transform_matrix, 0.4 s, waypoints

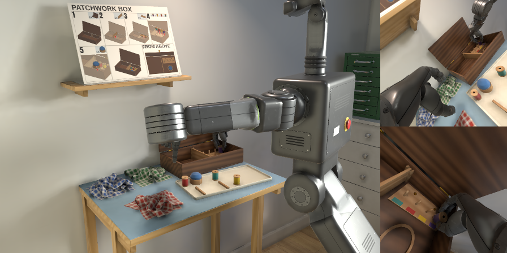R 554 -285 51, -3 -13 -99, 97 -24 1, 21, tips 16 28 125, 24 65 126, 7 64 125, -10 42 57, -22 41 52. L 461 176 172, 26 -21 -94, -73 60 -34, 73, tips 15 -2 125, 24 -90 126, 6 -91 125, -10 -40 66, -21 -39 60. Base. Camera -393 1082 604, 62 -74 -26, -77 -64 -2
right matrix: 0.243 0.970 -0.027 0.554 0.961 -0.244 -0.132 -0.285 -0.135 0.006 -0.991 0.051; gripper: 0.021; thumb: 0.016 0.028 0.125; index: 0.024 0.065 0.126; middle: 0.007 0.064 0.125; ring: -0.010 0.042 0.057; little: -0.022 0.041 0.052
left matrix: -0.633 -0.728 0.264 0.461 -0.774 0.595 -0.215 0.176 -0.001 -0.340 -0.940 0.172; gripper: 0.073; thumb: 0.015 -0.002 0.125; index: 0.024 -0.090 0.126; middle: 0.006 -0.091 0.125; ring: -0.010 -0.040 0.066; little: -0.021 -0.039 0.060
base: 0.000 0.000 0.000

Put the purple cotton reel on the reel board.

right matrix: 0.242 0.970 -0.030 0.554 0.961 -0.243 -0.131 -0.285 -0.134 0.003 -0.991 0.051; gripper: 0.026; thumb: 0.016 0.026 0.125; index: 0.024 0.068 0.126; middle: 0.007 0.068 0.125; ring: -0.010 0.043 0.057; little: -0.021 0.041 0.052
left matrix: -0.633 -0.728 0.264 0.461 -0.774 0.595 -0.215 0.176 0.000 -0.340 -0.940 0.172; thumb: 0.016 -0.003 0.124; index: 0.024 -0.091 0.126
